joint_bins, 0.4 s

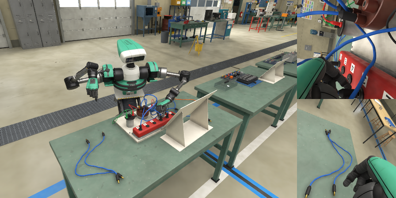R joints 81 76 -31 120 77 -100 43, 464 -324 285, 1 1 -100, 99 -14 1, 16, tips 15 25 124, 16 68 125, 6 44 74, -10 40 66, -21 39 60. L joints 93 70 -85 115 108 -35 -72, 538 137 106, 57 -16 -80, 9 99 -13, 0, tips 6 -38 123, 16 -61 127, 6 -44 66, -10 -41 58, -22 -40 54. Torso joints 177. Base. Camera 1649 -332 917, -83 27 -48, 29 96 4

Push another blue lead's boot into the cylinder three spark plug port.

128 128 128 128 128 128 128 40 128 128 128 128 128 128 128 128 128 128 128 128 128 128 128 128 128 128 128 129 128 127 50 131 140 129 126 119 129 128 128 132 128 129 132 128 128 129 128 128 128 128
